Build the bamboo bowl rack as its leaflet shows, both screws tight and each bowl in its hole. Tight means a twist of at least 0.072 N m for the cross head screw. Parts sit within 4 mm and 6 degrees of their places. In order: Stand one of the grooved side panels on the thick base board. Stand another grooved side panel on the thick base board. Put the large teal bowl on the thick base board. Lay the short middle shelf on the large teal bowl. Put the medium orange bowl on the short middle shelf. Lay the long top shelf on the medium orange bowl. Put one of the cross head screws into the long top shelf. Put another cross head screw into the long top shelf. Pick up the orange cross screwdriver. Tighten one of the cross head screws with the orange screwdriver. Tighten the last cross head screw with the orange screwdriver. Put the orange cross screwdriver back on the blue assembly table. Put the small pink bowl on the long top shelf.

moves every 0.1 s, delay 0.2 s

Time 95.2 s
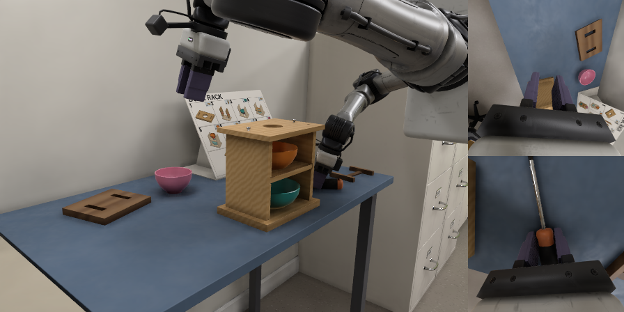C515 R563591527470595507523500597030e622519586 L478516426471596506452480585026e507481344

R491473509494507501500e506481506 L521487536503512498500
R484467515489512500500 L527484544505515498500
R477462519485516500500 L531483549505516499500
R472459518482520499500 L531483550505517499500e489467535
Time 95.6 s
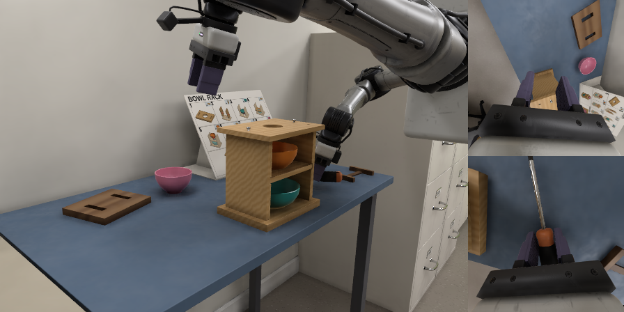C515 R562583529470595505528504596030e624515588 L485512436474596512462478590045e504475350

R468456515480523499500 L531482551506517499500
R466453509478525498500 L531481550506517500500
R467451503478525496500e492484500 L532481550506517500500
R468450496478524494500e485483498 L531481551507517501500
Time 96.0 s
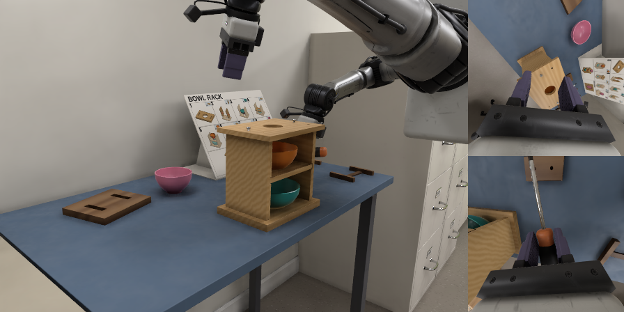C515 R550566536470595489554526580030e627506590 L498505457479595525484472595050e499462365

R469449490478523494500e482486496 L531481551507517502500
R471448485478523493500e480485495 L531481550507516502500
R474450480478522491500 L530482548508515502500e501484541
R477452473478522489500 L526485542507514502500e502488535
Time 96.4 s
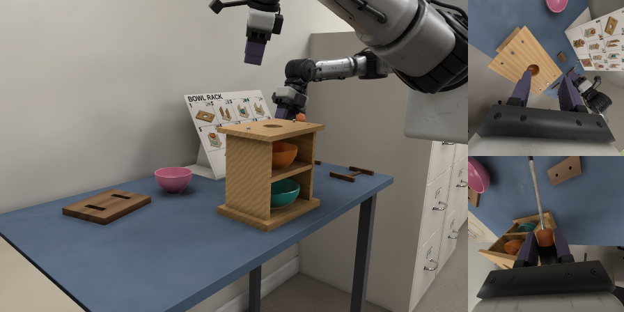C515 R536544535470590469580542543030e622500589 L512497479486592537509464593050e496452383

R479453467479521489500 L520486533506511502500e502490529
R484461465480519489500 L512492521504507501500e501496519
R489467466482516490500 L507495511
R493477473486512492500 L503499505501502500500
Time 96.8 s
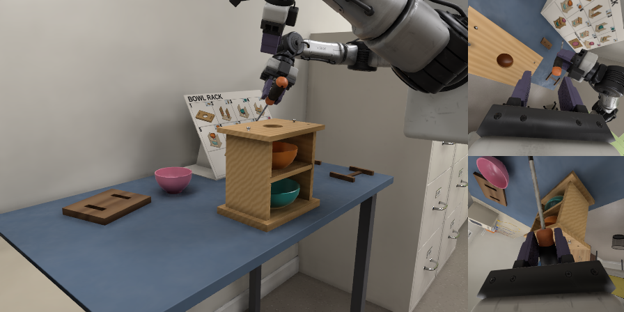C515 R526524524470582451593535501030e611493586 L523490497491588548528456586050e497446399

R496486482491508495500
R498493491
hold
R500500500500500500500
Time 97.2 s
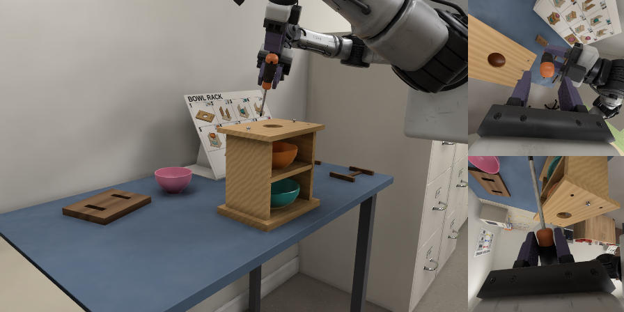C515 R522513513469574441595522477030e605490583 L525489500493587549531455584050e497446401

hold
hold
L499505503
L498512507
L498520512
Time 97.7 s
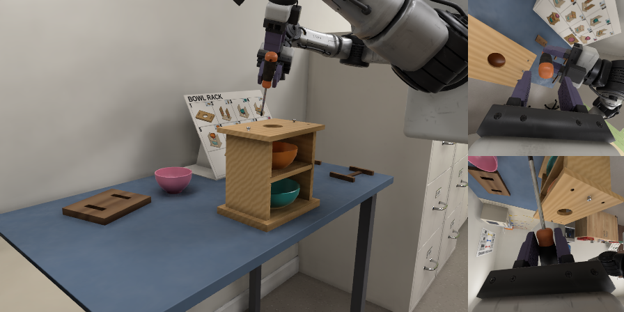C515 R522513512469574440595521476030e605489583 L525489500493587550531455584050e497446401

L498525515
L498527516e497507518
L498524514
L498517510
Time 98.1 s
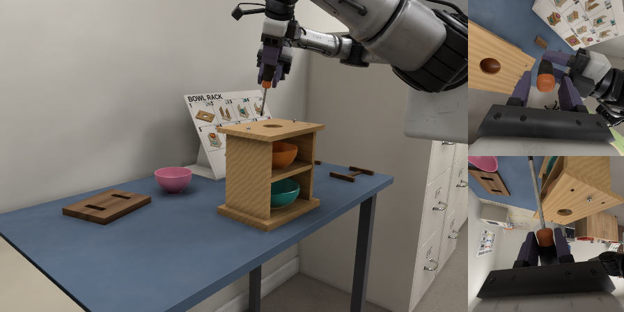C515 R522513512469574440595521476030e605489583 L524498505493587549531455584050e495449407

L498510506
L499505502
L500503501
hold
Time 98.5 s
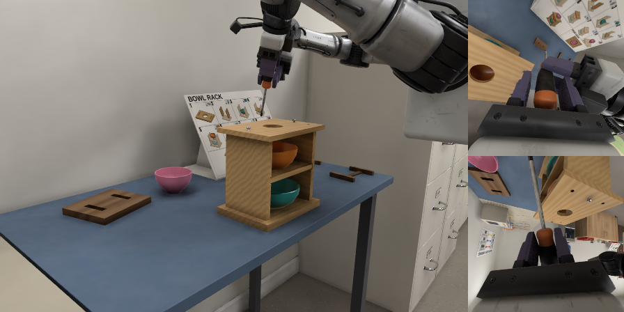C515 R522513512469574440595521476030e605490583 L523505509493586550531454583050e494451412

L500502501499500500460
L500502500499500500460
L500502500499500500460
hold
L500502500499500501460
L500501500500500501463
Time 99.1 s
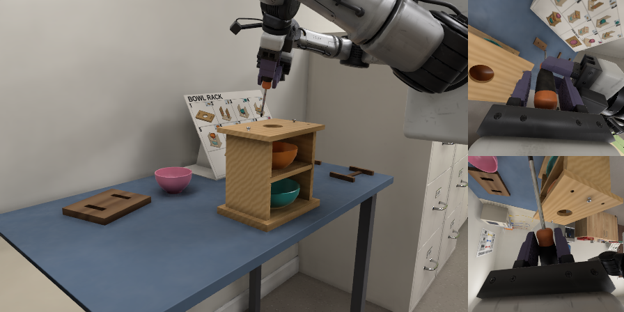C515 R522513512469574440595521476030e605490583 L523505509493586550531454583046e494452412

L500500501500500500500
hold
hold
hold
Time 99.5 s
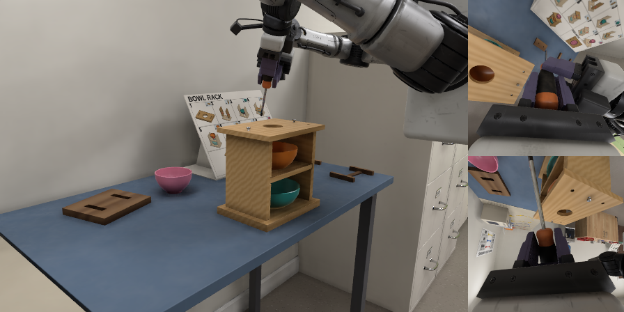C515 R522513512469574440595521476030e605490583 L523505509493586550531454583029e494452412

hold
hold
R500500500500500500520
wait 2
L500500500
hold
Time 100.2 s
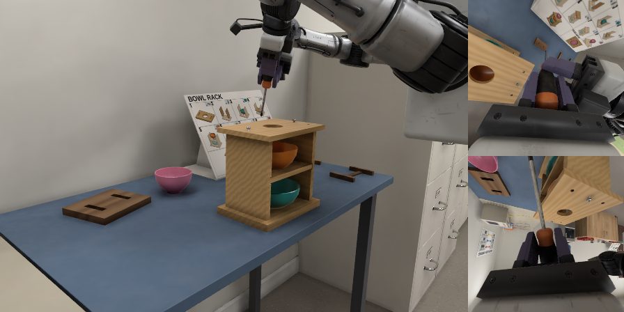C515 R522513512469574440595521476035e605490583 L523505509493587550531455584029e494452412

R500500500
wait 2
R502496503
R504491507
R506485513
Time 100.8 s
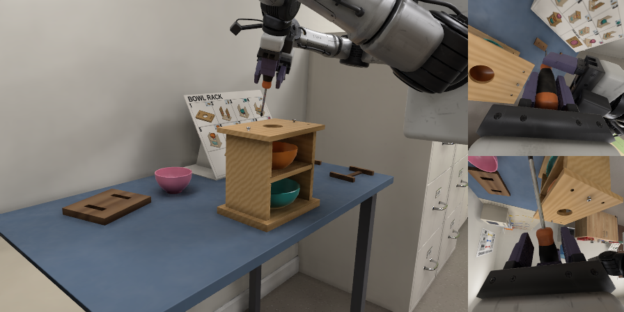C515 R522513512469574440595521476050e605490583 L523505509493587550531455584029e494452412

R509480518
R516477525
R522478531 L500500500500499500500
R530482536 L501498500500494497500
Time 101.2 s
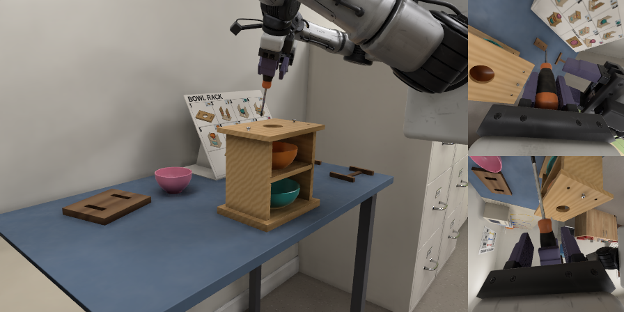C515 R526505518469574440595521476050e609487585 L523505509493587550531455584029e494452412

R536486540 L501495500500487494500
R539488543 L501490499499476489500e506488503
R540489544 L501486499499467485500e509484503
R536490540 L501483498498460481500e510483503
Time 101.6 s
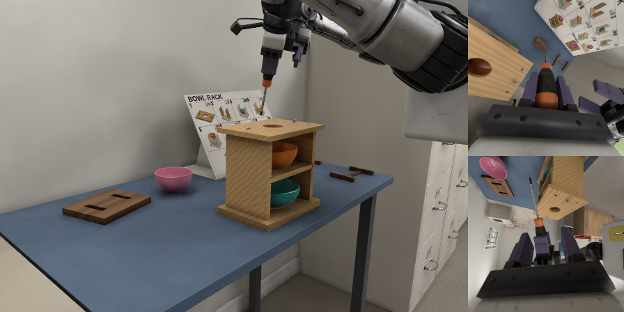C515 R537499532468574440595521476050e625486590 L523504509492587549521454586029e494451413

R531493533 L502482498498456479500e511483503
R521495522 L502481498498454479500e512483503
R511498513 L502482498498453479500e512484502
R504499506 L503482497499453479500e512483501
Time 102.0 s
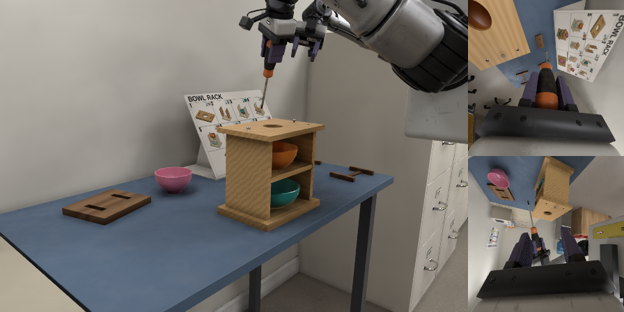C515 R554494550468574440595521476050e643487592 L524497508490591540451460578029e499444414

R501499502 L503482497499453480500e513483500
L504482497498453481500e515482501
L505482497498452483500e518480502
L506482496497451485500e520478502
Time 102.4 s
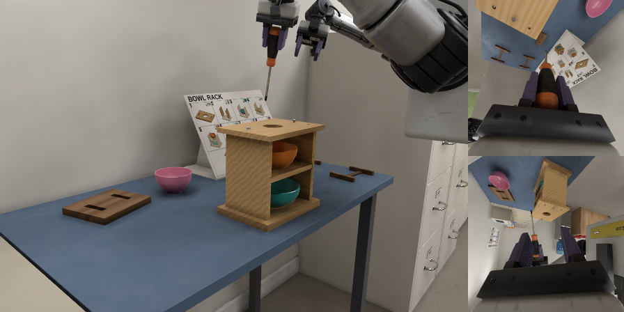C515 R556494552469574440595521476050e646487593 L525489507494595532404485525029e504436414

L507484496497451486500e522479502
L508485495497451487500e524479502
L510488494496451487500e524479502
L512493493496450488500e516487502
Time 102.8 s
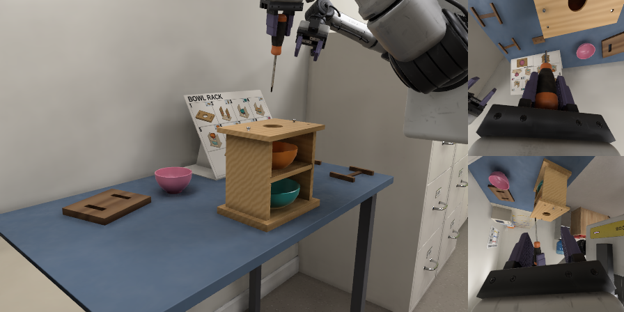C515 R556494552469574440595521476050e646487593 L528482506495597525407504463029e512428415

L513499493496449490500e505496503
L513504493496449492500e501500505
L513508493496450493500e503498506
L512513493495449493500e503499507
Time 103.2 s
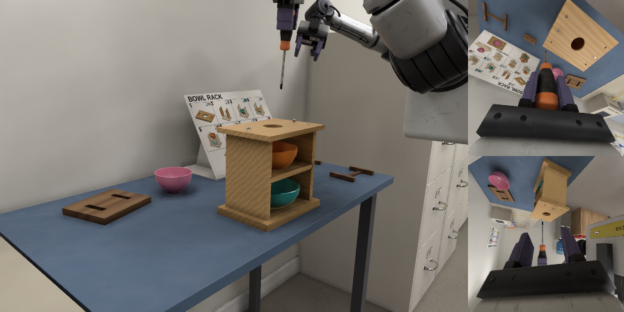C515 R556494552469574440595521476050e646487593 L533479502497599515467513406029e519422416

L510515494495449494500e501501508
L507516495495452496500e505498508
L506516496496456497500e513492508
L505515497497466498500
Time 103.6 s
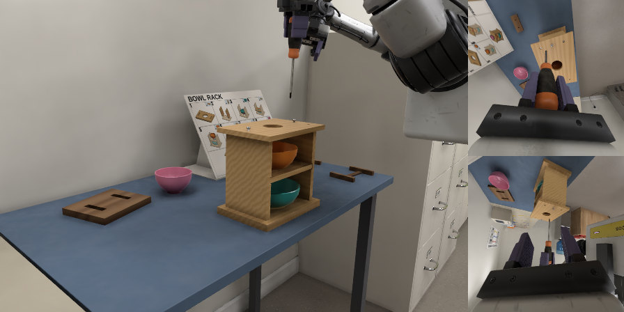C515 R556494552469574440595521476050e646487593 L538485500498600505541506409029e520422419

L503514498498477499500
L501510499499488500500
L500506500499495500500
hold
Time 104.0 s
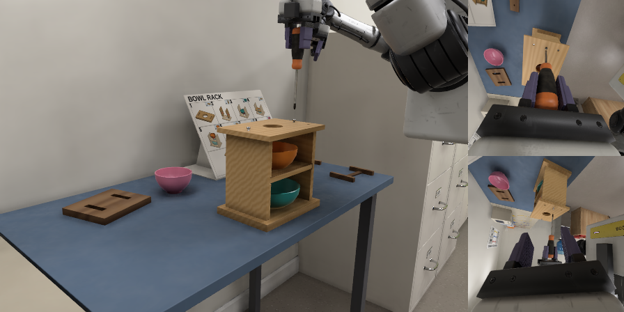C515 R556494552469574440595521476050e646487593 L540492498500600501576501435029e525419422

hold
hold
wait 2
L500506500
L499512500
